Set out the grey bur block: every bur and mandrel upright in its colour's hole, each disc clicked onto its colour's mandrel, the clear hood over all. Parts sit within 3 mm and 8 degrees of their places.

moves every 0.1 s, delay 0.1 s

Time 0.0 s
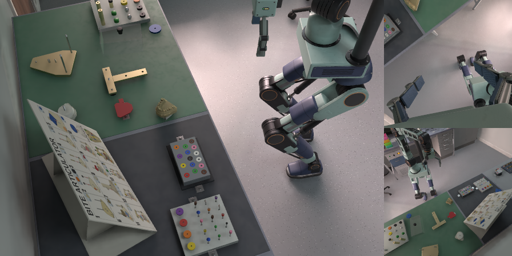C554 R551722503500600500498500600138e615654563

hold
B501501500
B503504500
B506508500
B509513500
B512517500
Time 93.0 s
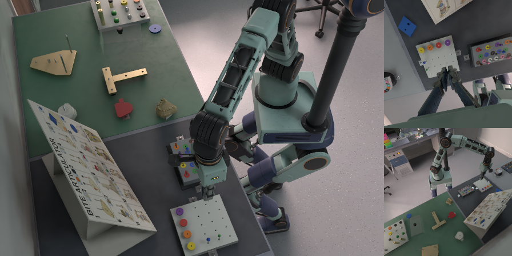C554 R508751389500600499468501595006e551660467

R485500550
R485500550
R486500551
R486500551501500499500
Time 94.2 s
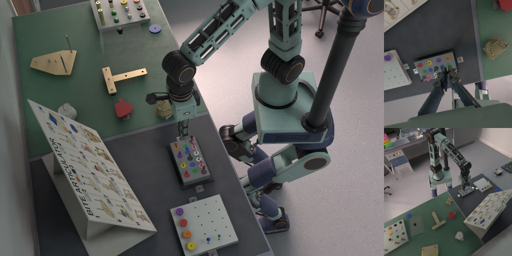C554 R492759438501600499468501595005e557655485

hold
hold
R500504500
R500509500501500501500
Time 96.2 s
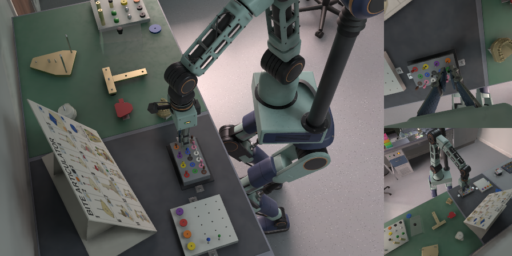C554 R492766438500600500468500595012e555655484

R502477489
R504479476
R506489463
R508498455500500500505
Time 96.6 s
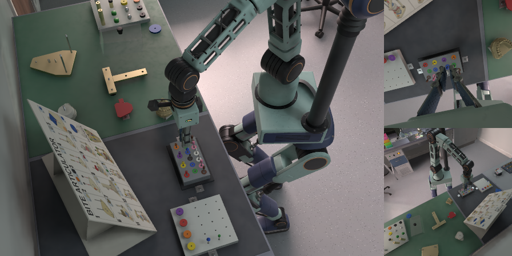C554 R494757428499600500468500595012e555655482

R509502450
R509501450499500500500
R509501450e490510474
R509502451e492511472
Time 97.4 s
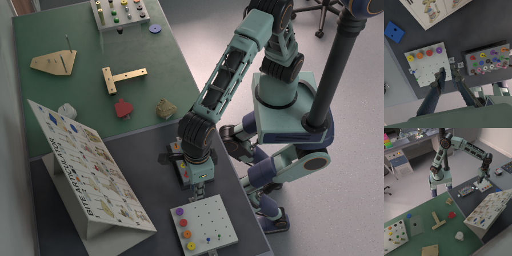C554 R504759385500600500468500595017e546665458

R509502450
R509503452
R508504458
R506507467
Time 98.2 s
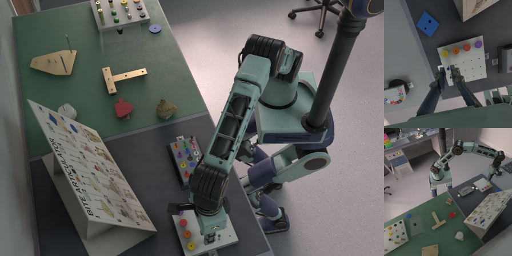C554 R509764359500600500468500595017e543680439

hold
hold
R500504500
R500510501
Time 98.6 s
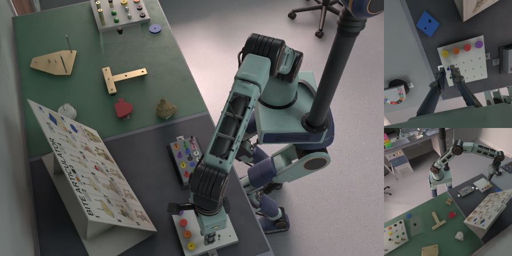C554 R510765359500600499468501595017e543679440

R500512501
R499511500
R499508500
R500505500
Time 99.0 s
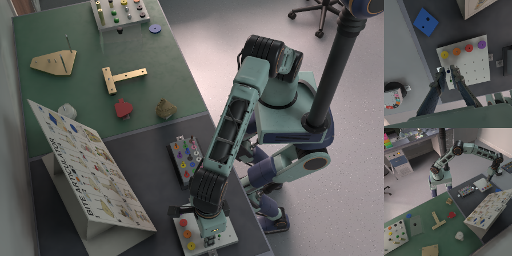C554 R509769360500600499468501595017e542680439

hold
hold
R500500500500500500491
hold
hold
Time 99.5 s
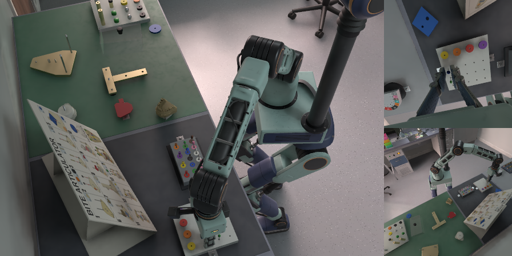C554 R509770360500600499468501595015e542680439

hold
R500500500500500500497
hold
R500498500
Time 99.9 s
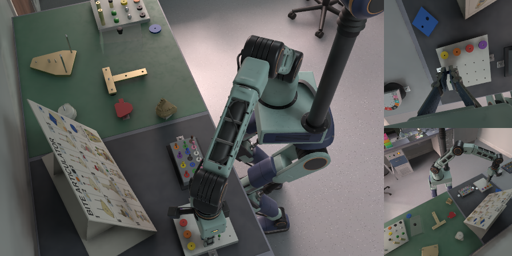C554 R509770360500600499468501595009e542680439

R500491500
R500482500
R500471501
R500463504
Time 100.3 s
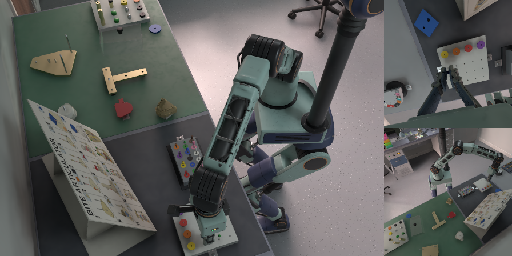C554 R509764360500600499468501595009e543679440

R497468518
R494478535
R492488547
R492496551
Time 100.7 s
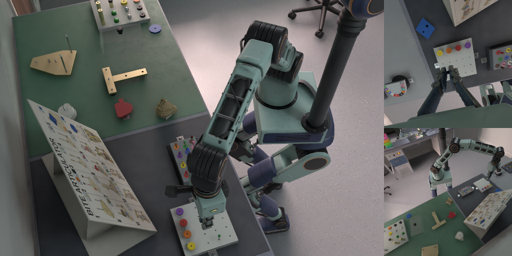C554 R507752370500600499468501595009e545669452

R492500553
R492500552
R492500553
R492499552
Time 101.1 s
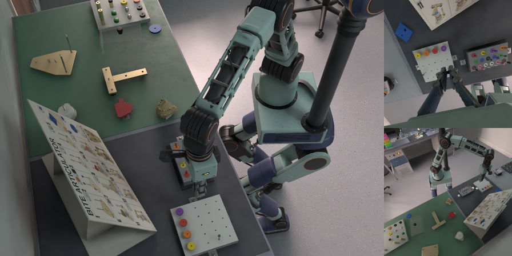C554 R503752393500600498468501595009e550660468

R492499551
R492501551
R494509541
R496517528
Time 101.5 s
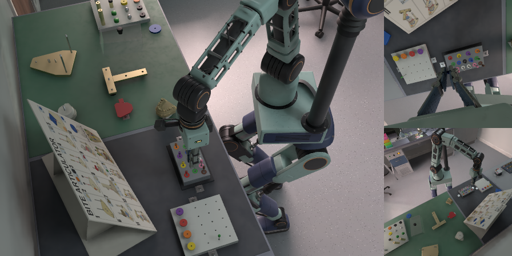C554 R499752415500600498468501595009e555656479

R498518514502500500500
R499515505
R500509500
R500503499
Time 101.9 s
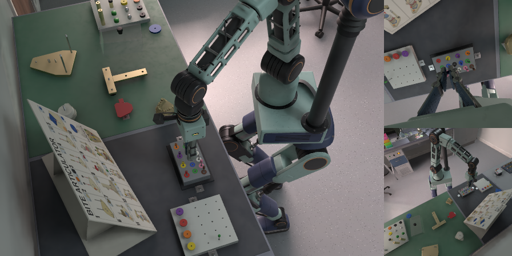C554 R498759421500600500468500595009e554656479

hold
hold
R500504500
R500509501499500499500
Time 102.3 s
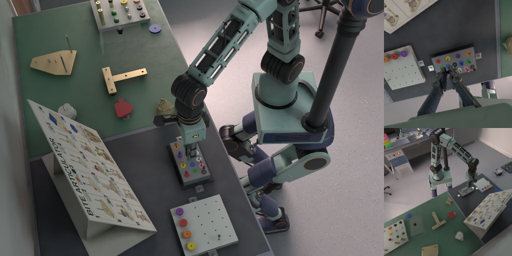C554 R498760420500600500468500595009e554656479

R500511501
R500510501
R501510499
R501511499
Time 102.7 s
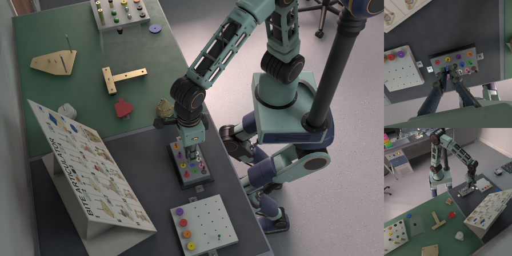C554 R498764421501600499468501595009e553657478

R500509500
R500507500
R500504500
hold
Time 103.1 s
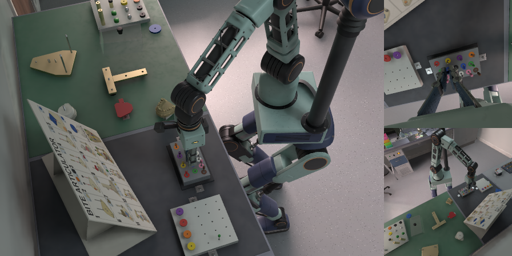C554 R498768421501600499468501595009e552657477

hold
R500500500500500500505
hold
hold
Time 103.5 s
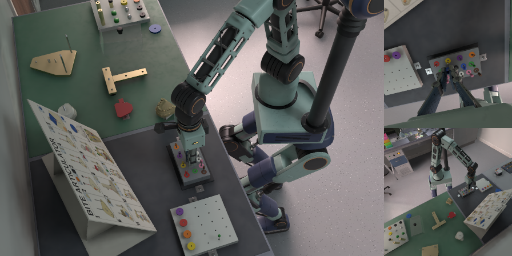C554 R498768421501600499468501595014e552657477

hold
R500494500
R500483500
R502477494
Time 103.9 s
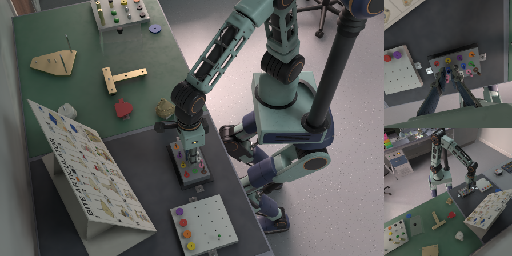C554 R498765421501600499468501595014e553657478

R505476482
R509483467
R512494457
R514501451
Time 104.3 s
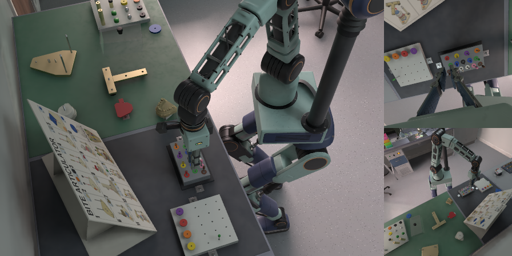C554 R502757408501600499468501595014e552658474

R515503449
R514503450
R515502449e495514468
R515502449
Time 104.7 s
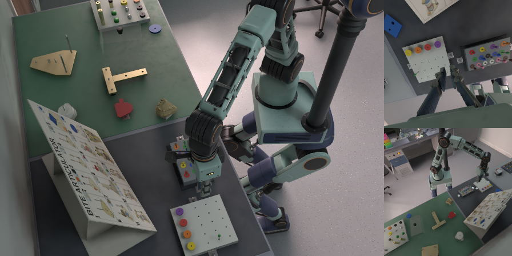C554 R509758386501600500468500595014e548664460

R515502449499500501500
R512504454
R511506460
R508509472
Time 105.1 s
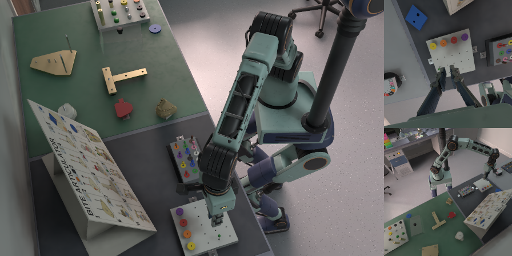C554 R516760366500600500468500595014e547672446

R505512485
R501511495
hold
hold
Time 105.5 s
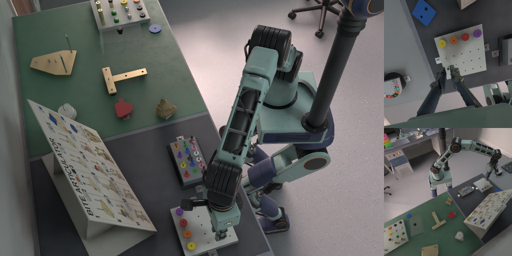C554 R517764362500600499468501595014e547675443

hold
hold
R500505500
R500509500
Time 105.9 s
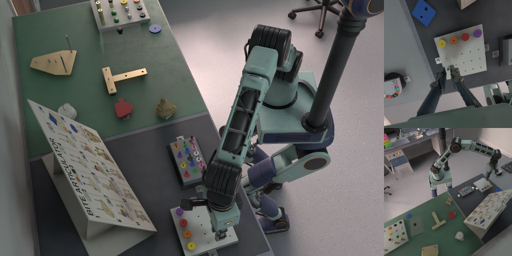C554 R517765362500600499468501595015e547675443

R500510500
R500509500
R500507500
R500504500
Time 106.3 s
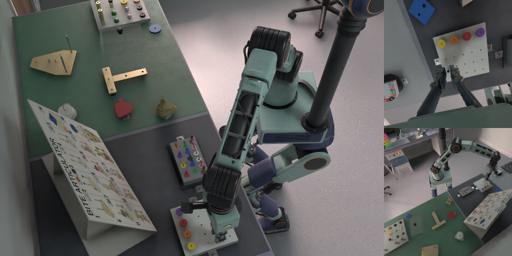C554 R517769362500600499468501595014e546676442

hold
hold
R500500500500500499486
hold
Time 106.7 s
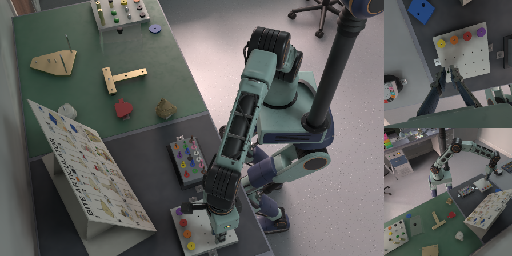C554 R517769362501600499468501595014e546676442

hold
hold
hold
hold
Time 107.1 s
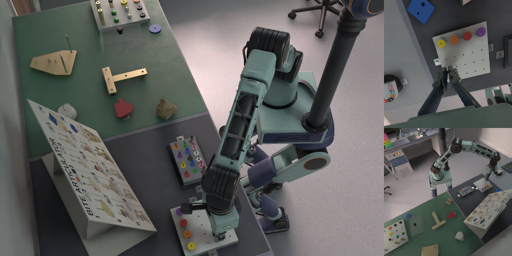C554 R517769362501600499468501595006e546676442

R500499500
R500492500
R500484500
R500473500
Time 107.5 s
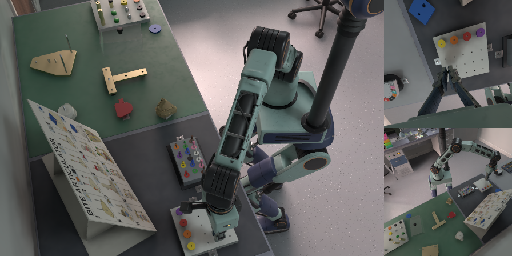C554 R517766362501600499468501595006e546675443

R499467502
R496467514
R492473527
R489485539
